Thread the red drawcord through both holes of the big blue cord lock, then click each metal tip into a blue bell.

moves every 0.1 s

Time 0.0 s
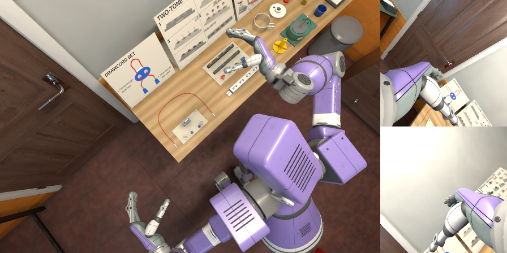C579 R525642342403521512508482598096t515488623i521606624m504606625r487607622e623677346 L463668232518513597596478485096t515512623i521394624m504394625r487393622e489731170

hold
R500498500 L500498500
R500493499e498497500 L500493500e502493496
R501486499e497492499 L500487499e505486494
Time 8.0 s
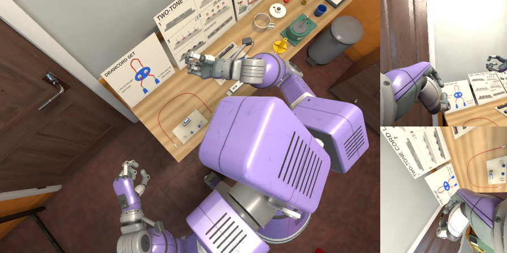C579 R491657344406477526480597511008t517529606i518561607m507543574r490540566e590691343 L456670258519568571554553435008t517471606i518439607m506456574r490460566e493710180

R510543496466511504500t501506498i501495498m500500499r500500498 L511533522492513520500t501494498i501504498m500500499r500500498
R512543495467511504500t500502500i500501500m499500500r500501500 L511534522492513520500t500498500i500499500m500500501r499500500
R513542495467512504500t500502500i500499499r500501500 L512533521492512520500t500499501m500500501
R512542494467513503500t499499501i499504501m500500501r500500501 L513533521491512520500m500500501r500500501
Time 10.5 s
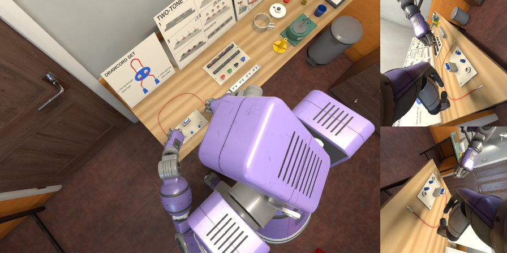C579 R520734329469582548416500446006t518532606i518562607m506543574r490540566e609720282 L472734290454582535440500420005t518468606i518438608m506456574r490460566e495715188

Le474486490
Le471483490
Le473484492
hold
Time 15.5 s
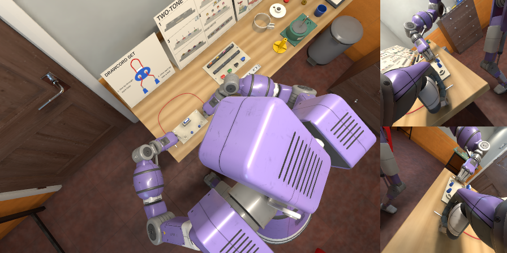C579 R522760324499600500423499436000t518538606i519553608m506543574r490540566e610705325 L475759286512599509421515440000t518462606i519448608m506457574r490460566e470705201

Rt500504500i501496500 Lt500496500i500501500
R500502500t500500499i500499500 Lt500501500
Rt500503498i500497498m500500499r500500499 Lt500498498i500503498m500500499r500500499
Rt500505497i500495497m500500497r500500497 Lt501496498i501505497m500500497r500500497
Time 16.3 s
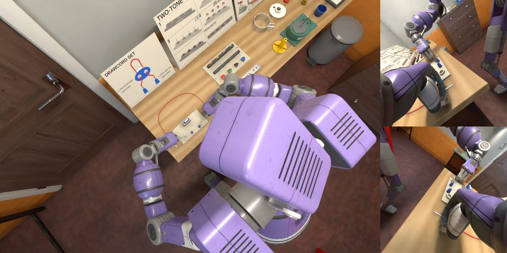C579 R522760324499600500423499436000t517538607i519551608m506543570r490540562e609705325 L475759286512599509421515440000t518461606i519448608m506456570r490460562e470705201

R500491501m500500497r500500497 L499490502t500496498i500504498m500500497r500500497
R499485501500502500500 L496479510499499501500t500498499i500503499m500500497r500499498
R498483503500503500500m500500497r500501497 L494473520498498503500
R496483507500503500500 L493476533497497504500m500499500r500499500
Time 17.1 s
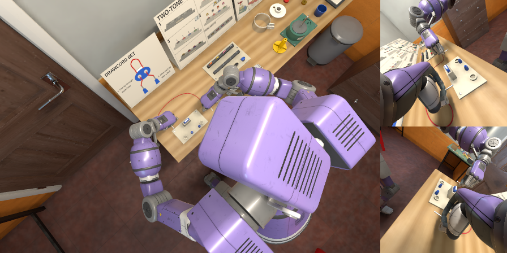C579 R518749330500600500419500442000t517538607i519551608m506544564r490542557e607703329 L472747309505600503424506435000t517462607i519449608m506456567r490459559e466703223

R487493520500503500500 L514501532497497504500t501496498i501503498r500500501
R486495521500503500500 L516502523498498503500i501504498m500500499r500499500
R485496522500503500500 L517502514i501503498
R486498522 L516501505t500497498
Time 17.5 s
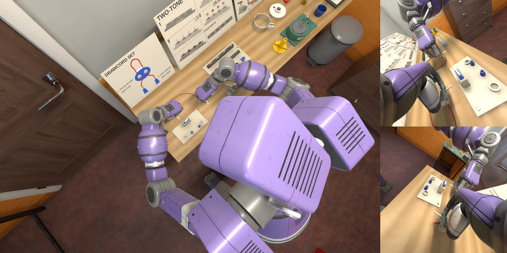C579 R513747339500600500416500446000t517538607i519551608m506545564r490542557e600702332 L479747319501600500426500433000t518462607i520449608m506456567r490458559e468703233

R488499519 L512501499m500500501r500501500
R493500512 L507501497r500501501
hold
R499500500 L500500500
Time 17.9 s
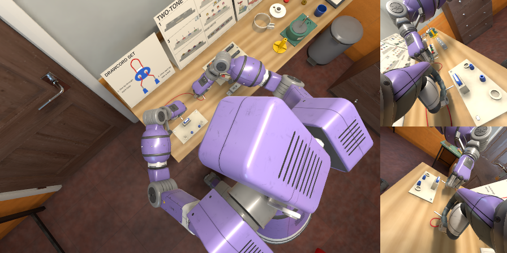C579 R509746345501600500416500446000t517538607i519551608m506545564r490542557e596701334 L482748319501600500426501433000t518462607i520449608m506456568r490459560e469704232

hold
L500500500
L502500499
L504500498
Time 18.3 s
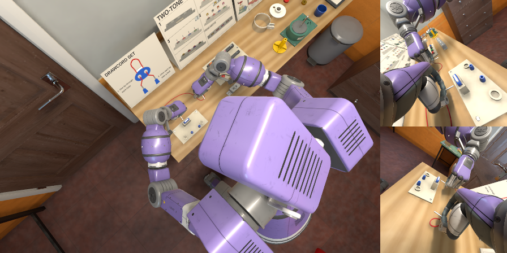C579 R509746345500600500416500446000t517538607i519551608m506545564r490542557e596701334 L483748319501600500426501433000t518462606i520449608m506456568r490459560e470704232

L505500496
L505500494
L505500492
L506501492499500499500
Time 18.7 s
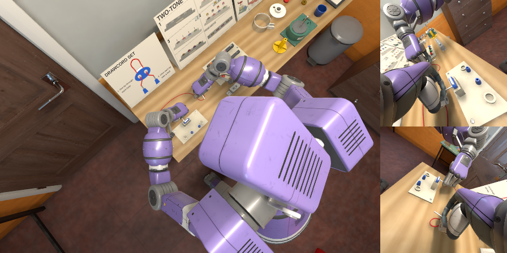C579 R509746345500600500416500446000t517538607i519551608m506545564r490542557e596701334 L485748316501600500426501433000t518462606i520449608m506456568r490459560e470705230

L506501493496500496500
L505501494493500493500
L504501495491500492500
L503501496492500492500
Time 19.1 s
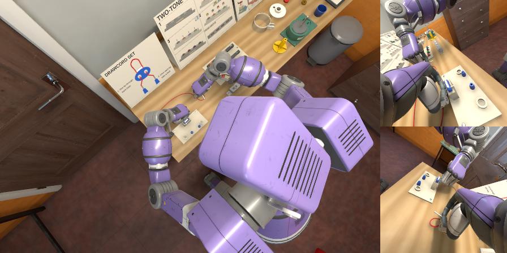C579 R509746345500600500416500446000t517538607i519551608m506545564r490542557e596701334 L487748313509599492426501433000t518462606i520449608m506456568r490459560e470705231

L502501498495500495500
hold
hold
Lt500497499
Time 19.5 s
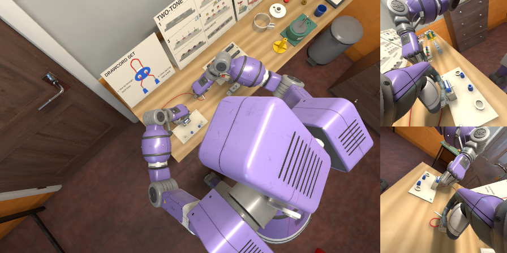C579 R509746345500600500416500446000t517538607i519551608m506545564r490542557e596701334 L488748313513598487426501433000t518462606i520449608m506456568r490459560e470705233

Lt500499499i499500499m500500502r500500502
Lt500503500i499494500m500500505r500501504
Lt500505500i499490500m500500503r500501505
Li499491500m500500502r500501504
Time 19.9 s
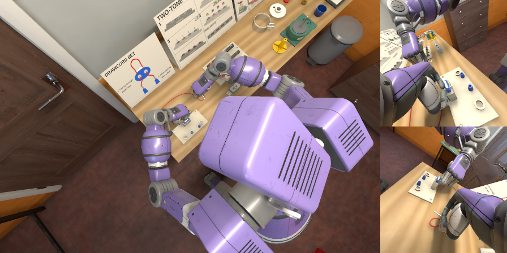C579 R509746345500600500416500446000t517538607i519551608m506545564r490542557e596701334 L488748313513598487426501433001t517465606i519442608m506456571r490460565e470705233

Lt500503500i499495500m500500502
Lm500500503
Lt500501500
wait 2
L498501501500500501500
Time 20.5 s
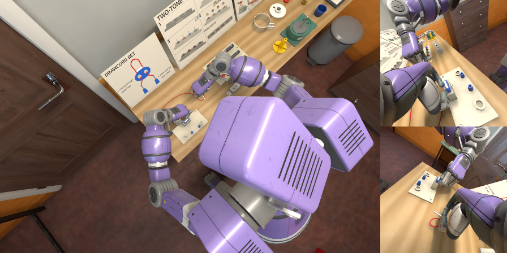C579 R509746345500600500416500446000t517538607i519551608m506545564r490542557e596701334 L488748313513598487426501433004t517467606i518438608m507457574r490460566e470705233

L497503501t500497500i500503500
L498502501500500501500t500495500i500505500
Li501505500
Li501505500
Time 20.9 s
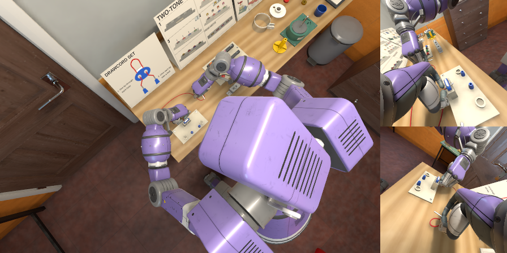C579 R509746345500600500416500446000t517538607i519551608m506545564r490542557e596701334 L487749313512598487426500432000t517463606i518442608m507457574r490460566e470705233

Li501505500
Li500505500
Lt500498500
Lt500496500i500505499
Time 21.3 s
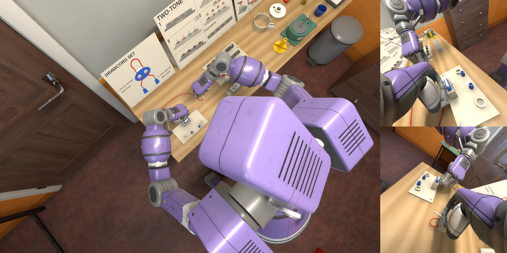C579 R509746345500600500416500446000t517538607i519551608m506545564r490542557e596701334 L487749313512598487426500432000t517462606i519448608m507457574r490460566e470705233

Lt500496500i501505499
L501499499501500501500t500495500
L501498499503500502500t500499499i500501499
L501498498502500502500t501496497i501504496m500500499r500500499
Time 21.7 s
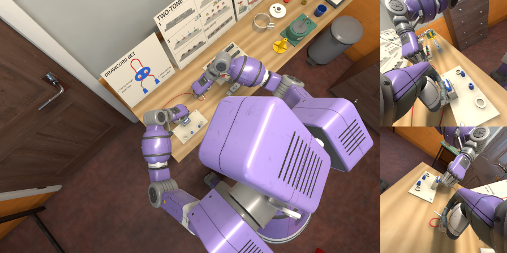C579 R509746345500600500416500446000t517538607i519551608m506545564r490542557e596701334 L487748313510599489426500432000t517460608i519449609m507457574r490460566e470705232

L501499498t501495496i501506495m500500498r500499498
Lt500498498i500502497
Lt500503499i499495499m499500500r500500501
Lt500507500i499491500m500500502
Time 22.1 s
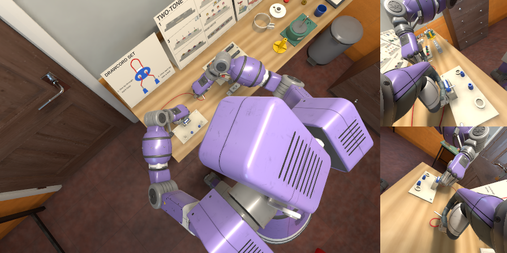C579 R509746345500600500416500446000t517538607i519551608m506545564r490542557e596701334 L487748313509599490426500433000t517461606i519448607m506456573r490459565e470705231

Li499490500
Li499494500m500500501
hold
hold
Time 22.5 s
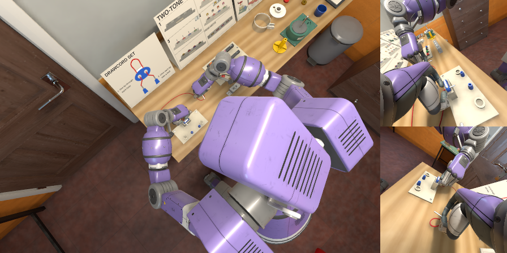C579 R509746345500600500416500446000t517538607i519551608m506545564r490542557e596701334 L487748313509599489426500433005t517467607i518438608m506456574r490460566e470705231

hold
hold
L500494501503500503500
L500487501506500505500
L502485498510500506500
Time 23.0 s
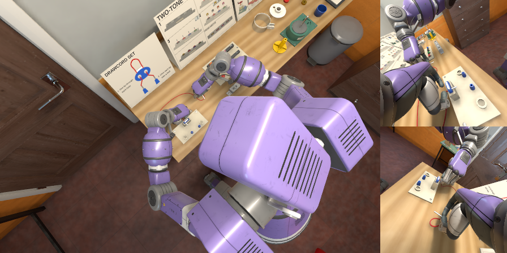C579 R509746345500600500416500446000t517538607i519551608m506545564r490542557e596701334 L487745313505600495426500433005t517467607i518438608m506456574r490460566e469705230

L505487494512499506500
L509493490512500505500
L512500488511500503500
L510509490507500500500
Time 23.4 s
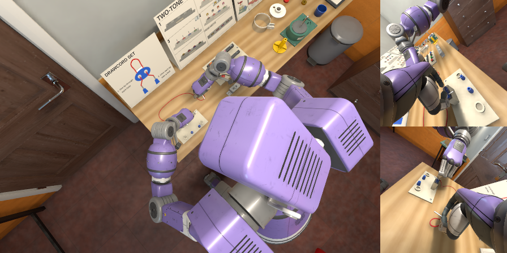C579 R509746345500600500416500446000t517538607i519551608m506545564r490542557e596701334 L491743309498599512426507433005t517467607i518438608m506456574r490460566e470707219

L506515493504501498500
L502514498502501498500
L500509500
L500505500
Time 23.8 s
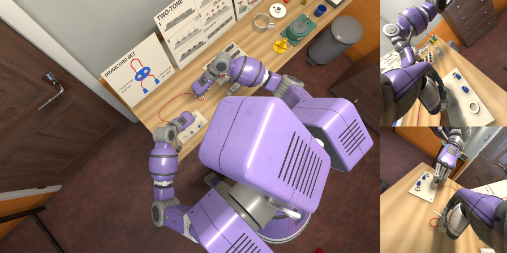C579 R509746345500600500416500446000t517538607i519551608m506545564r490542557e596701334 L492748309501599515426510433005t517467607i518438608m506456574r490460566e472709215

L500502500
hold
Lt500497499i500502500
Lt500495500i500505501
hold
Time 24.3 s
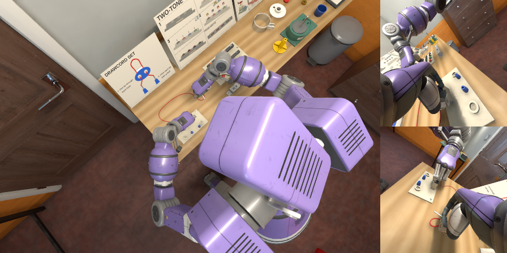C579 R509746345500600500416500446000t517538607i519551608m506545564r490542557e596701334 L492748309501599515426510434000t517464606i518441608m506457574r490460566e473709215

Li501505500
Li501506499
Li501506499
Lt500498500
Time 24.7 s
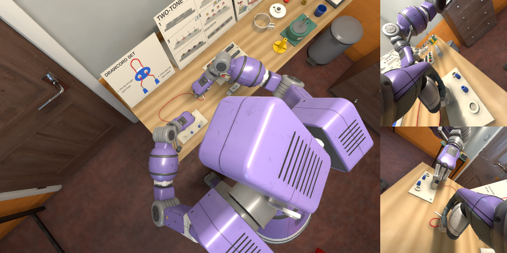C579 R509746345500600500416500446000t517538607i519551608m506545564r490542557e596701334 L492748309501599515426510434000t517462607i519448608m506457574r490460566e473709215

Lt500496500
Lt500500499
Lt501498498i501504498m500500498r500500498
Lm500500497r500500497
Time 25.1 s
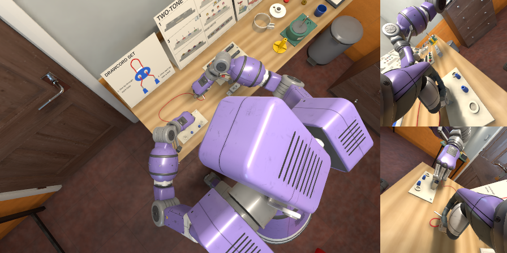C579 R509746345500600500416500446000t517538607i519551608m506545564r490542557e596701334 L492748309501599515426510434000t518462607i520448608m506457573r490460565e473709215

Lt500496498m500500497
Lm500500497r500500497
Lm500500497r500500497
Lm500500497
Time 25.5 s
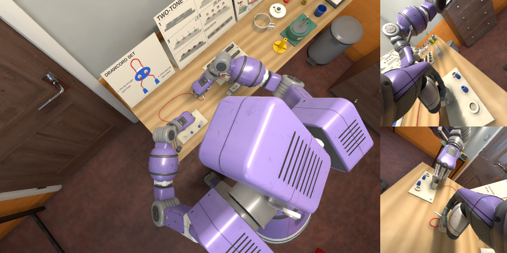C579 R509746345500600500416500446000t517538607i519551608m506545564r490542557e596701334 L492748309501599515426510434000t518462607i520449608m506456569r490460561e473709215

Lm500500497r500499498
L500500499499500499500
L501501498497500497500
L504501495496500497500
R497500499 L506501492497500497500
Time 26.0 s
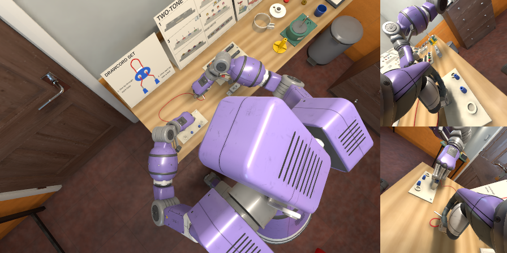C579 R509746345500600500416500446000t517538607i519551608m506545564r490542557e596701334 L493748307504599511426510433000t518462607i520449608m506456567r490459560e472709215

R483499491500498500500 L508501488498502498500
R467498483500495500500 L507501483499504499500
R461499478500494500500 L500500477500506501500
R464501476500495500500 L491501471500508503500
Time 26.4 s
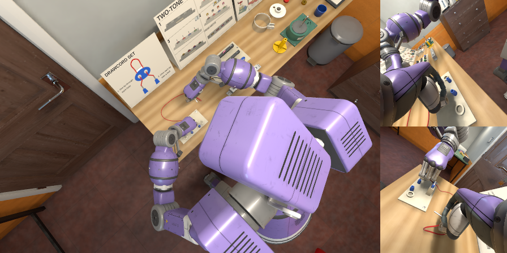C579 R498746339500600500419500441000t517538607i519551608m506545564r490542557e585702333 L495749300505599510423510437000t518462607i520449608m506456567r490459560e472708210

R470502476500495500500 L484502468499509503500
R475502476500495500500 L479503466498509503500
R480503478501495500500 L476507466497507503500
R485503479500495501500 L477512468495505503500
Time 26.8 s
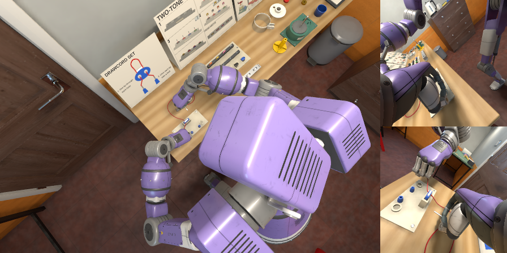C579 R486747328501600500424501435000t517538607i519551608m506545564r490542557e573703330 L486750286501600507415504447000t518462607i520449608m506456567r490459560e467703199

R491502482500496501500 L481517476495503501500
R495502485 L485521482495501500500
R499501488 L491517490
R502501491 L496512495t500497498i500503498r500500499
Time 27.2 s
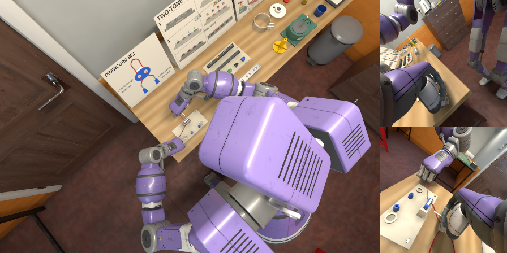C579 R484748322500600500426500433000t517538607i519551608m506545564r490542557e571705328 L479758277500600501414501449000t518462607i520449608m506456567r490459560e466701196

R503501496 L499505499t500499499i500501499r500500499
L500502500t500501500i500499500r500500501
Lt500501500r500500501
R500500500 Lt500503500i500498500
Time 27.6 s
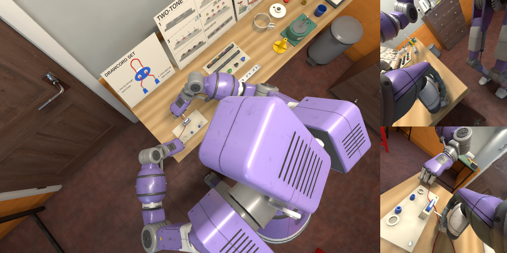C579 R484748321500600500426500433000t517538607i519551608m506545564r490542557e572705328 L479759277500600501414500449000t518463607i520448608m506456567r490459560e466701196

Lt500507501i499491500m500500503r500501503
Li499490500m500500505r500501504
Lt500503500i499493500m500500506r500501505
Lt500500499
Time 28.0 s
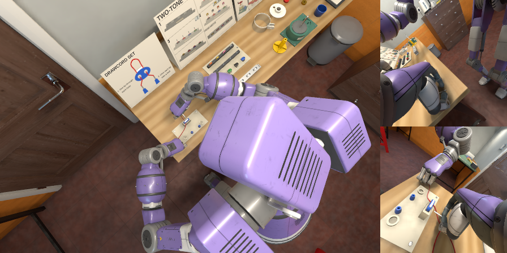C579 R484748321500600500426500433000t517538607i519551608m506545564r490542557e572705328 L479759277500600501414500449006t517469607i519438608m506457572r490460564e466701196

hold
L500500500499501500500i499500500m500500501r500500501
L499498502499505500500m500500501
L498496506500510500500
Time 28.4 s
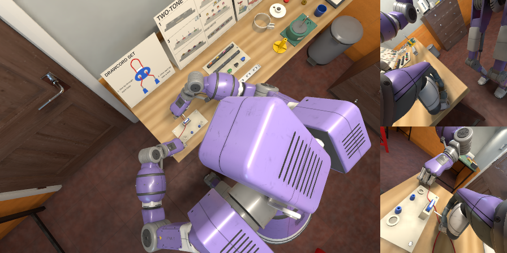C579 R484748320500600500426500433000t517538607i519551608m506545564r490542557e572705328 L479759277500600500413500452005t517468606i518438608m506457574r490460566e466701197

L497496512500512500500
L495498515500512500500
L497499511500509500500
L499500504
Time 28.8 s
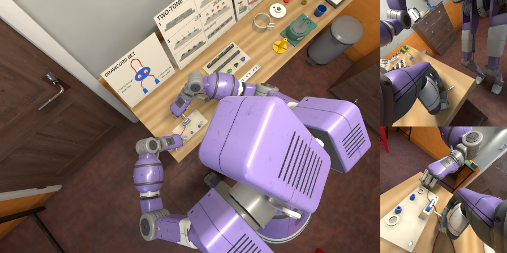C579 R484748321500600500426500433000t517538607i519551608m506545564r490542557e572705328 L478758282500600500406500466006t517468606i518438608m506457574r490460566e464701206

hold
hold
hold
R500500500
R501500499 L500500500
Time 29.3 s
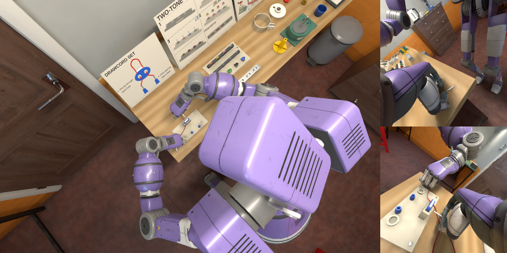C579 R484748321500600500426500433000t517538607i519551608m506545564r490542557e572705328 L478758282500600500406500467006t517468606i518438608m506457574r490460566e464702206

R502500498
R503500497
R504500495
R505500493
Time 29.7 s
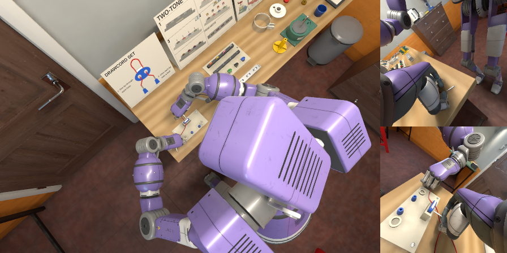C579 R486748319500600500426500433000t517538607i519551608m506545564r490542557e574706328 L478758282500600500406500467006t517468606i518438608m506457574r490460566e464702206

R506500492
R507500492498500498500
R507501494494500494500
R505502495491500492500
